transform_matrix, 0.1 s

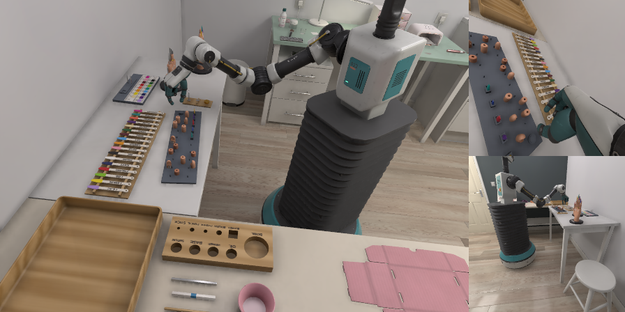R 604 -414 875, 0 -1 -100, 100 7 0, 14, tips 15 26 125, 16 68 125, 6 43 74, -10 40 66, -21 39 59. Base. Camera 996 559 1516, -44 -60 -66, -85 53 8
matrix: -0.068 0.998 0.001 0.604 0.998 0.068 -0.012 -0.414 -0.012 0.000 -1.000 0.875; gripper: 0.014; thumb: 0.015 0.026 0.125; index: 0.016 0.068 0.125; middle: 0.006 0.043 0.074; ring: -0.010 0.040 0.066; little: -0.021 0.039 0.059
base: 0.000 0.000 0.000

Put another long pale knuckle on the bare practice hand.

matrix: -0.087 0.996 -0.001 0.612 0.996 0.087 -0.004 -0.392 -0.004 -0.001 -1.000 0.853; gripper: 0.015; thumb: 0.015 0.025 0.124; index: 0.015 0.068 0.125; middle: 0.006 0.043 0.075; ring: -0.009 0.040 0.066; little: -0.021 0.039 0.060
